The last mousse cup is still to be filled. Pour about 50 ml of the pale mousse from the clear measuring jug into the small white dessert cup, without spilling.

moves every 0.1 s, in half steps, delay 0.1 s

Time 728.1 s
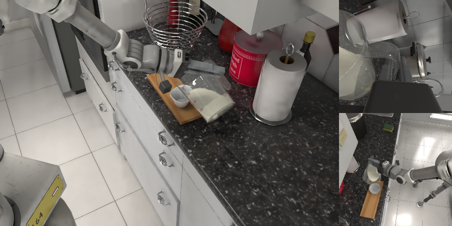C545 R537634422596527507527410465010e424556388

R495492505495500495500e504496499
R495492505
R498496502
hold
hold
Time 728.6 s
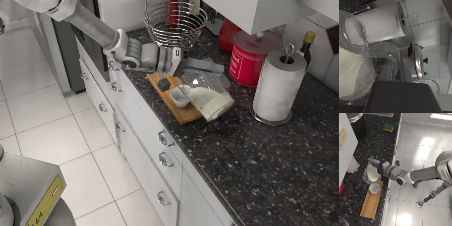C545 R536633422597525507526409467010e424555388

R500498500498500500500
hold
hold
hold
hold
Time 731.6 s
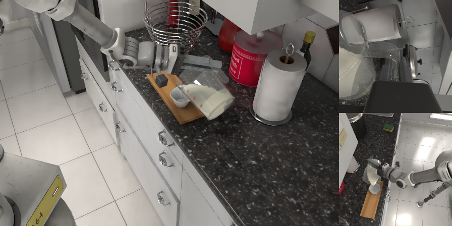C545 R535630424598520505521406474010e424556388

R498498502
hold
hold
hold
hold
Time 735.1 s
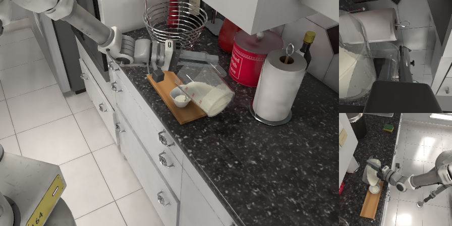C545 R533628427599516504516403480010e423556388

R507508491507500505500
R515518480515500512500
R522528471522500517500
R522532469525500522500
R524530469529500522500
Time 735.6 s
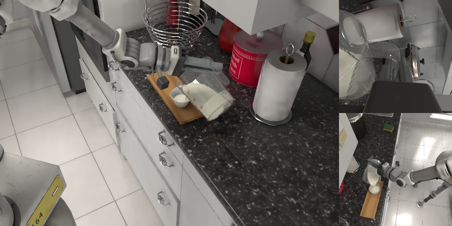C545 R536633423597524507525408468010e426554387

R522524469529500522500
R520516472527500522500
R515510478525500522500
R512506483520500517500
R507504491513500512500
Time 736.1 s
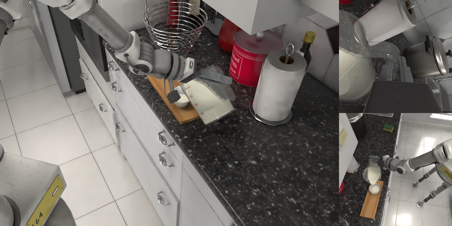C545 R541638416590540515541425448010e435548380

hold
R500498498504500503500
hold
hold
hold
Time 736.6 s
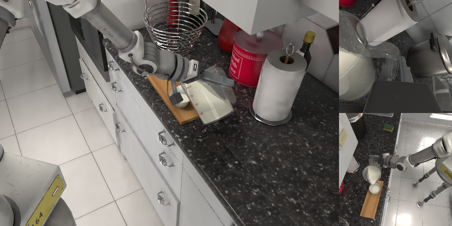C545 R542638415589543516544429445010e438545377

hold
hold
hold
hold
hold
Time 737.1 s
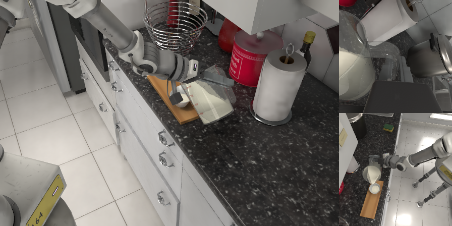C545 R542638415589543516544429445010e438545377

hold
hold
hold
hold
hold
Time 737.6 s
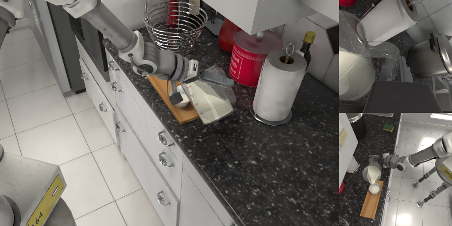C545 R542638415589543516544429445010e438545377

hold
hold
hold
hold
hold
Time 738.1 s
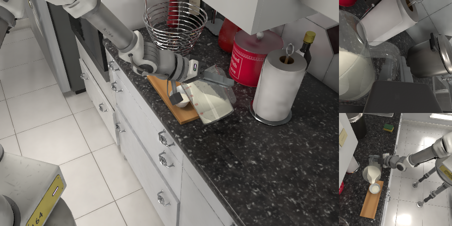C545 R542638415589543516544429445010e438545377

hold
hold
hold
hold
hold
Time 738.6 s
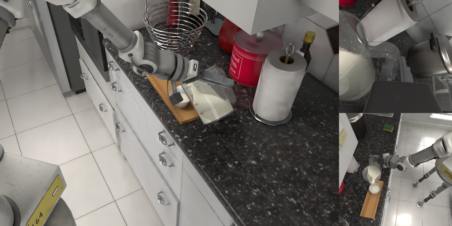C545 R542638415589543516544429445010e438545377

hold
hold
hold
hold
hold
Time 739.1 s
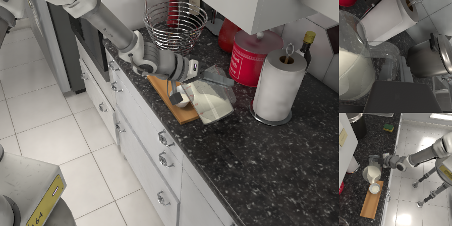C545 R542638415589543516544429445010e438545377

hold
hold
hold
hold
hold
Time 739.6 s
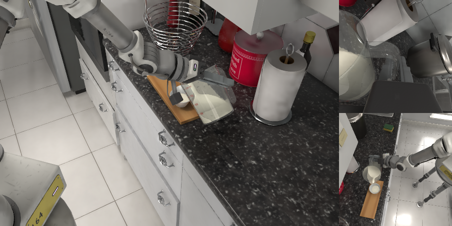C545 R542638415589543516544429445010e438545377

hold
hold
hold
hold
hold
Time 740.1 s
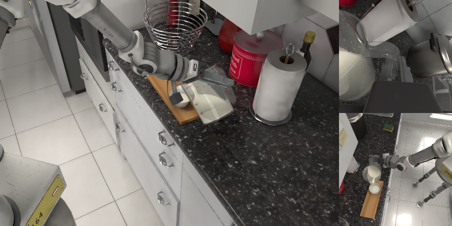C545 R542638415589543516544429445010e438545377

hold
hold
hold
hold
hold
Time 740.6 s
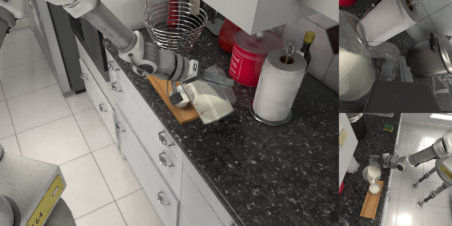C545 R542638415589543516544429445010e438545377

R498498502498500498500
R496496503497500496500
R493494507491500493500
R493494509487500490500
R490494513483500488500
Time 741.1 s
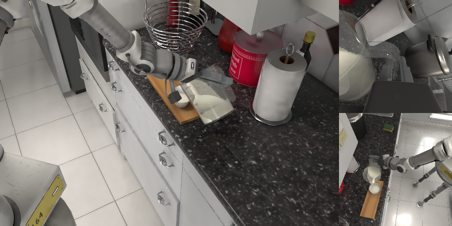C545 R541638416591539514541424450010e435547380

R488494517484500486500
R486490516484500486500
R486488516484500486500
R485482518484500486500
R485478518484500486500
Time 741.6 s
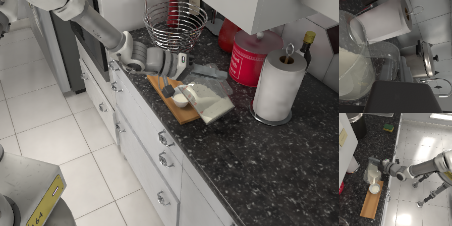C545 R538636420595530509531413461010e430552384

R485476518484500486500
R485476520484500486500
R483476520482500487500
R483478520483500488500
R488484517489500490500
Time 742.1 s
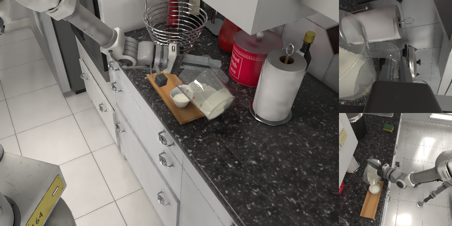C545 R534629425598518505519405477010e424555388

R493490509493500493500
hold
R498496502
hold
hold
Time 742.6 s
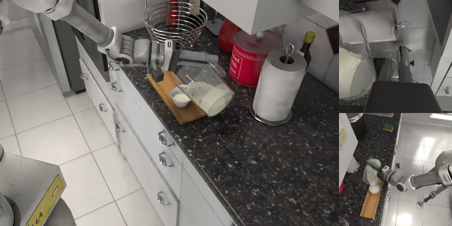C545 R533628427599516504516403480010e423556388

hold
hold
hold
hold
hold
